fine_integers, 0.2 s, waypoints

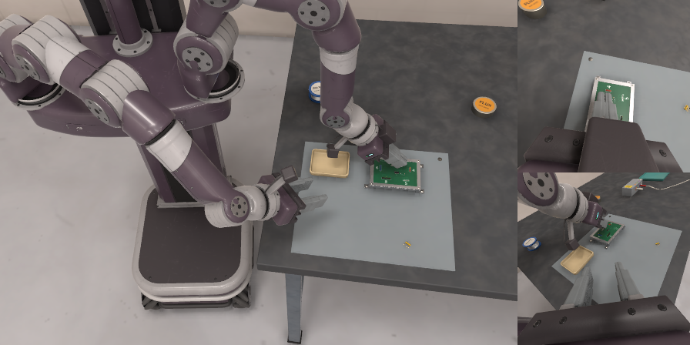R 264 389 99, -45 72 -53, 84 54 2, 40. L 149 593 38, 10 67 -73, 99 -14 0, 0. Camera 809 336 999, -55 -6 -83, 0 100 -6
26400,38912,9916,-10449,-19293,-5975,4013,14915,59256,3755,-19286,-16682,-7556,23

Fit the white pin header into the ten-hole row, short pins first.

26420,38949,9902,-10449,-19296,-5973,4013,14963,59263,3828,-19294,-16685,-7545,1423
